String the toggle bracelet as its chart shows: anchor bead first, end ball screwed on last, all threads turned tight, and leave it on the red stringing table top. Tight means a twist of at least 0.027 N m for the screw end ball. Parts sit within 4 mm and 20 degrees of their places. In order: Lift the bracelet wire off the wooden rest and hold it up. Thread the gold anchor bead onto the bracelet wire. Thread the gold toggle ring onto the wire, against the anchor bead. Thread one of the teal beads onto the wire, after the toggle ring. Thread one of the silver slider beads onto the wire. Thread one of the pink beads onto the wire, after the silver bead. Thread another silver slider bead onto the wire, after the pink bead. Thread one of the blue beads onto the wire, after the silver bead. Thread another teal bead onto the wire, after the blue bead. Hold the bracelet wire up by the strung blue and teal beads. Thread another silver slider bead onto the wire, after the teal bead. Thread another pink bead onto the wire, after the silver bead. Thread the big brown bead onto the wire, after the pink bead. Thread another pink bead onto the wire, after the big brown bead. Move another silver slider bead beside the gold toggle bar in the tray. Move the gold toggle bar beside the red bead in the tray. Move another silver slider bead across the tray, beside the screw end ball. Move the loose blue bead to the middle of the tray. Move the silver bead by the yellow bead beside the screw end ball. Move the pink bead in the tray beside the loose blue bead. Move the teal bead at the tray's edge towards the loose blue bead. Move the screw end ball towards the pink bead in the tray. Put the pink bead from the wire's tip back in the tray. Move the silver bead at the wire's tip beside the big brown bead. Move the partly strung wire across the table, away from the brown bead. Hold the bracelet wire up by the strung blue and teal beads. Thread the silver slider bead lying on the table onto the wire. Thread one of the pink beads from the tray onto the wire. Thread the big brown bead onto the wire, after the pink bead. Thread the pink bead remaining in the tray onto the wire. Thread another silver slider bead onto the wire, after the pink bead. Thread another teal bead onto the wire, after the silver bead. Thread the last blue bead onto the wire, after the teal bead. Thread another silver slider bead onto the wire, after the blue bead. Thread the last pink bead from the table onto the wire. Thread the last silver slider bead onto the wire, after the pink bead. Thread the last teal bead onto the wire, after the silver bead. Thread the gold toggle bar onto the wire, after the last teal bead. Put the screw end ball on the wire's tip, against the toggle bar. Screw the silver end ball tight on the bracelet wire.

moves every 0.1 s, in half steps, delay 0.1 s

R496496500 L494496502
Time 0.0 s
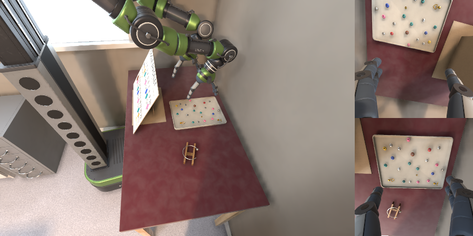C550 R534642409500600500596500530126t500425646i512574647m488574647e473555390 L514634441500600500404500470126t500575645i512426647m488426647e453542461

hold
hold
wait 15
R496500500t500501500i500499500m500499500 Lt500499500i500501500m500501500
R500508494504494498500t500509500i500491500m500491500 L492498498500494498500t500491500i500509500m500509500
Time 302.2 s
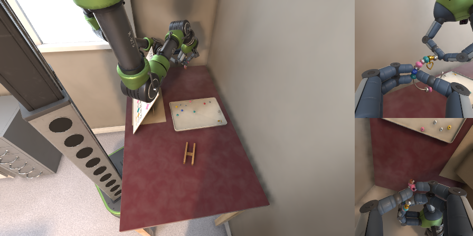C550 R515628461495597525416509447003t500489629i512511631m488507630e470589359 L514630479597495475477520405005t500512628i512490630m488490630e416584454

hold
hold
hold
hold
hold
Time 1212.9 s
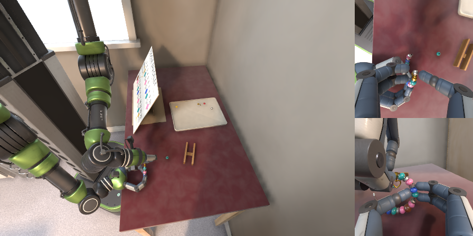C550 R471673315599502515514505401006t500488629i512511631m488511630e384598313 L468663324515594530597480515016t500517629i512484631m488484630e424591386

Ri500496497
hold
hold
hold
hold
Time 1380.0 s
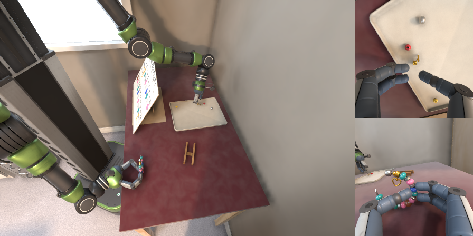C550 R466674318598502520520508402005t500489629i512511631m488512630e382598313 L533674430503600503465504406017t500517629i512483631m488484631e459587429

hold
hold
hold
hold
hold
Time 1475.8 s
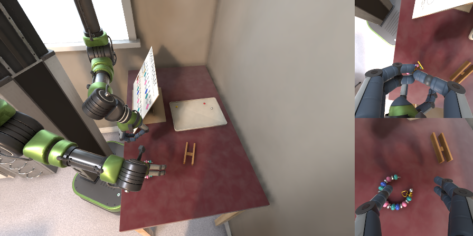C550 R477670322542582540590469468102t500439648i512557649m488558649e388597314 L458648344500600500595500530000t500508629i512493631m488495630e416598421

Rt500491498i500512498m500511498
hold
Rt500503499i500497499m500497499
Rt500511500i500488500m500489500
Rt500511500
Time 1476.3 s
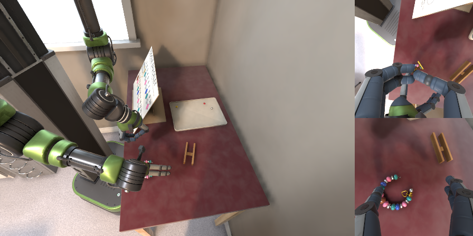C550 R477670322542582540590469468126t500427646i512571647m488570647e388597314 L458648344500600500595500530000t500508629i512493631m488495630e416598421

Rt500511499i500489499m500490499
Rt500511499i500489499m500490499
Rt500511500i500489500m500490500
Rt500512500i500488500m500488500
Rt500513500i500487500m500488500
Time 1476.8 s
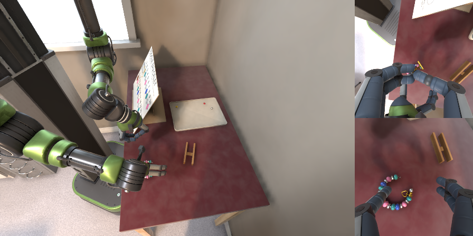C550 R477670322542582540590469468090t500446645i512552646m488554647e388597314 L458648344500600500595500530000t500508629i512493631m488495630e416598421

Rt500512500i500488500m500489500
Rt500512500i500488500m500488500
Rt500512500i500488500m500488500
Rt500512500i500488500m500488500
Rt500512500i500488500m500488500
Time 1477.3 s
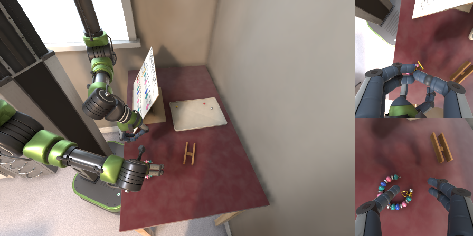C550 R477670322542582540590469468054t500464645i512534647m488536647e388597314 L458648344500600500595500530000t500508629i512493631m488495630e416598421

Rt500512500i500488500m500488500
Rt500512500i500488500m500488500
Rt500511500i500489500m500488500
Rt500508497i500494498m500494498
Rt500503500i500497500m500497500
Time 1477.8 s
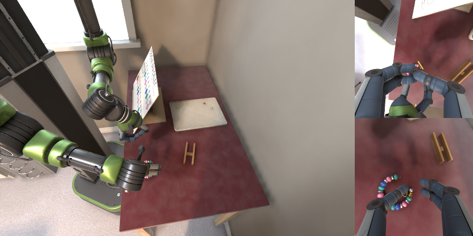C550 R477670322542582540590469468020t500481646i512518647m488519647e388597314 L458648344500600500595500530000t500508629i512493631m488495630e416598421

Rt500505499i500496499m500496499
Rt500514495i500489497m500488497
Rt500501500i500499500m500498500
Rt500507497i500493498m500493498
Rt500492503i500505502m500504502
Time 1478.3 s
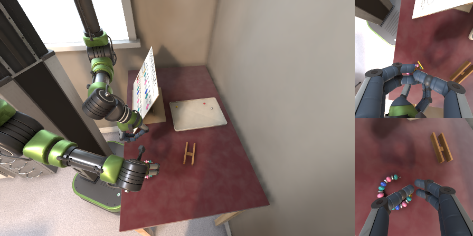C550 R477670322542582540590469468004t500490643i512511645m488512645e388597314 L458648344500600500595500530000t500508629i512493631m488495630e416598421

hold
Rt500493503
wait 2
R498500501
R498506501499500498500
R500510503497500497500
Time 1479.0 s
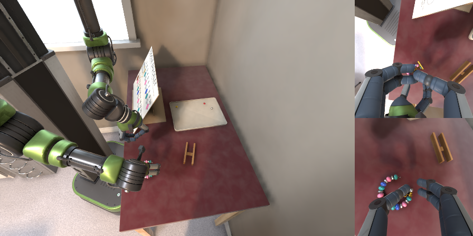C550 R477670322542582540590469468014t500484645i512515646m488514646e388597314 L458648344500600500595500530000t500508629i512493631m488495630e416598421

R498514504496500495500
R498514504495502497500
R498516504
R498516504496502498500
R500516503497500497500
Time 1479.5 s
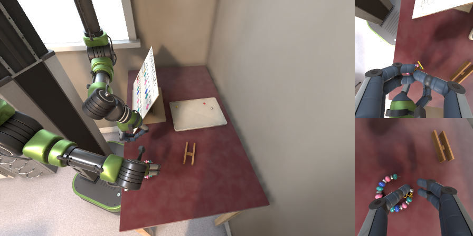C550 R477673322544582538589467469014t500484645i512515646m488514647e387597314 L458648344500600500595500530000t500508629i512493631m488495630e416598421

R500514503497500497500
R498514501497500497500
R498514501
R498516501
R498514501
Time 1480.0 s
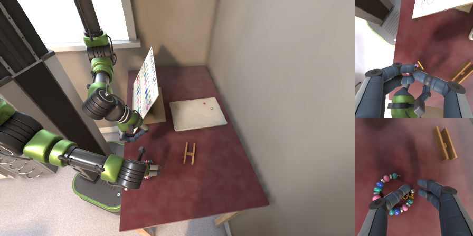C550 R477676323545582536588465469014t500484645i512515646m488514647e387597314 L458648344500600500595500530000t500508629i512493631m488495630e416598421

R499512498
R499508498
R496506498
R498498501
R500498503
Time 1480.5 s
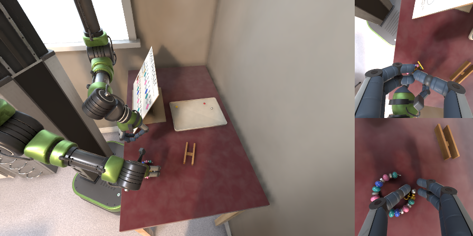C550 R477678323545582536588465469012t500485645i512515646m488514647e388597314 L458648344500600500595500530000t500508629i512493631m488495630e416598421

Rt500498501
hold
Rt500498501
hold
R498500501497500503500
R503498503489500509500
R504496505480500516500t500498501
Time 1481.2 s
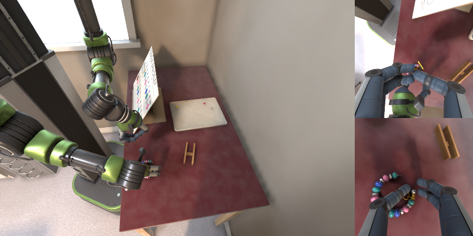C550 R477677323545582536588465469013t500484645i512515646m488514647e388597314 L458648344500600500595500530000t500508629i512493631m488495630e416598421

R504496505472498523500
R504496505472498525500
R504498505472498525500t500498500
R503500503475498523500
R501500502483500517500
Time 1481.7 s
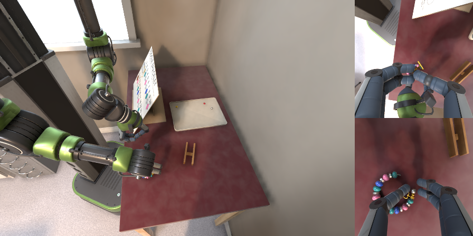C550 R477677323535591524592472474014t500484646i512515646m488514647e393597315 L458648344500600500595500530000t500508629i512493631m488495630e416598421

R499500498
R497500500495500504500t500501500
hold
hold
hold
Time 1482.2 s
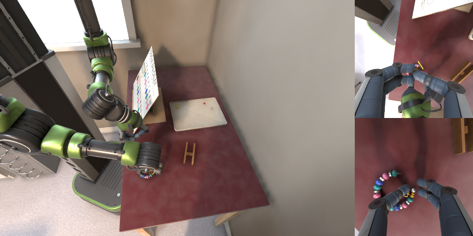C550 R478678323526595515595477477014t500483646i512515646m488514647e397596315 L458648344500600500595500530000t500508629i512493631m488495630e416598421

R503500507
R508498514
R514498514
R517498512
R518498503
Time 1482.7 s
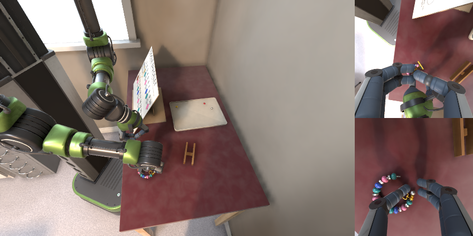C550 R479678324526595515595477477014t500484646i512515646m488514647e398596315 L458648344500600500595500530000t500508629i512493631m488495630e416598421

R517498496
R511498491
R504498489
R500498490500504500500
R497498490500508500500
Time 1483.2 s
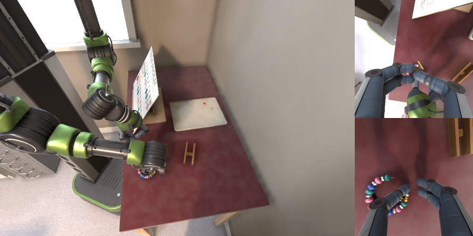C550 R482678323526595515595477477014t500484646i512515646m488514647e401595315 L458648344500600500595500530000t500508629i512493631m488495630e416598421

R497500490500510500500
R497500490500512500500
R497500490500514500500
R495498491500514500500
R494498492500512500500
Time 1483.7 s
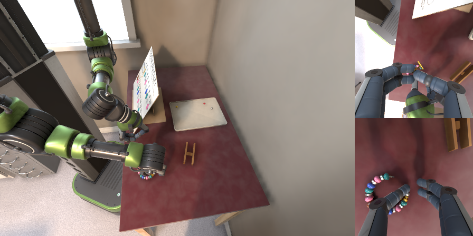C550 R481678321527595513593478470014t500484646i512515646m488514647e400595315 L458648344500600500595500530000t500508629i512493631m488495630e416598421

R495498494500510500500
hold
hold
R499500498500502500500
hold
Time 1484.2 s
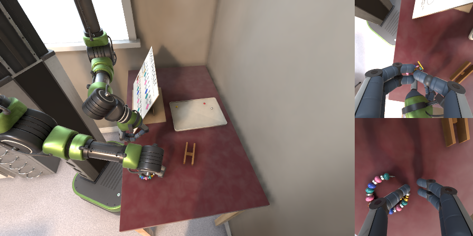C550 R481677320528595512591478465014t500484646i512515646m488514647e399596315 L458648344500600500595500530000t500508629i512493631m488495630e416598421

hold
hold
R498498501
hold
hold
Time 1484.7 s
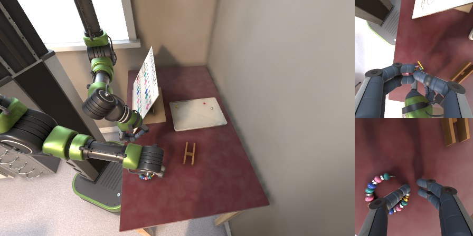C550 R481678320528595512591478465014t500484646i512515646m488514647e399596315 L458648344500600500595500530000t500508629i512493631m488495630e416598421

hold
hold
hold
hold
hold
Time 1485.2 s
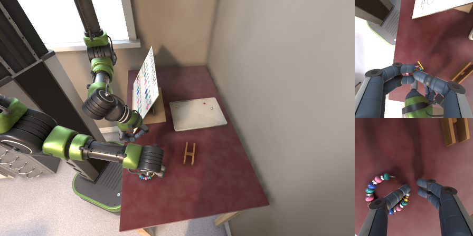C550 R481678320528595512591478465014t500484646i512515646m488514647e399596315 L458648344500600500595500530000t500508629i512493631m488495630e416598421

hold
hold
hold
hold
hold
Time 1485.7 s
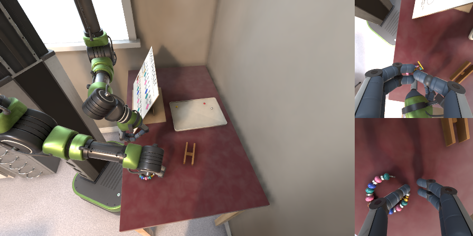C550 R481678320528595512591478465014t500484646i512515646m488514647e399596315 L458648344500600500595500530000t500508629i512493631m488495630e416598421

hold
hold
hold
hold
hold
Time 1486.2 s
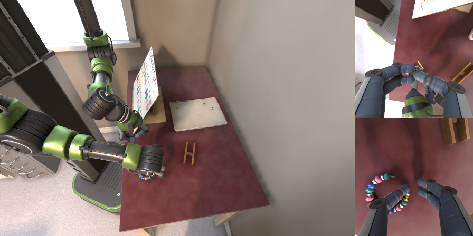C550 R481678320528595512591478465014t500484646i512515646m488514647e399596315 L458648344500600500595500530000t500508629i512493631m488495630e416598421

hold
hold
hold
hold
hold
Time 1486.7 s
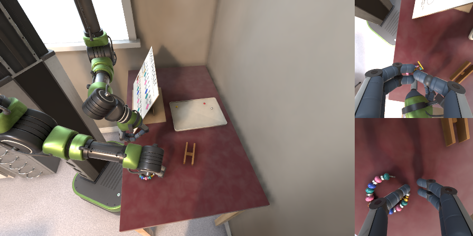C550 R481678320528595512591478465014t500484646i512515646m488514647e399596315 L458648344500600500595500530000t500508629i512493631m488495630e416598421

hold
hold
hold
hold
hold
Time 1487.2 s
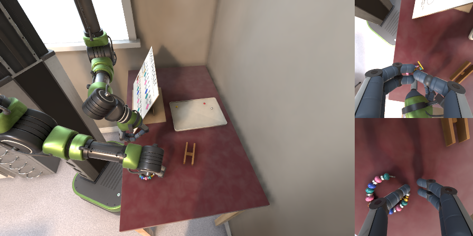C550 R481678320528595512591478465014t500484646i512515646m488514647e399596315 L458648344500600500595500530000t500508629i512493631m488495630e416598421

hold
hold
hold
hold
hold
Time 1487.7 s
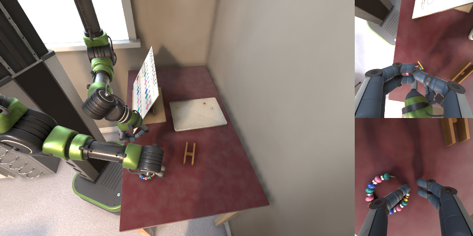C550 R481678320528595512591478465014t500484646i512515646m488514647e399596315 L458648344500600500595500530000t500508629i512493631m488495630e416598421

hold
hold
hold
hold
hold
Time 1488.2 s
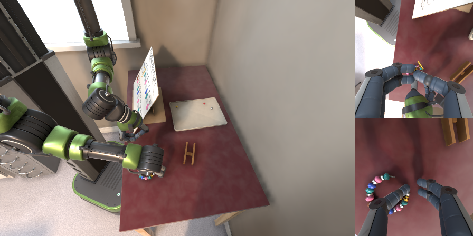C550 R481678320528595512591478465014t500484646i512515646m488514647e399596315 L458648344500600500595500530000t500508629i512493631m488495630e416598421

hold
hold
hold
hold
hold
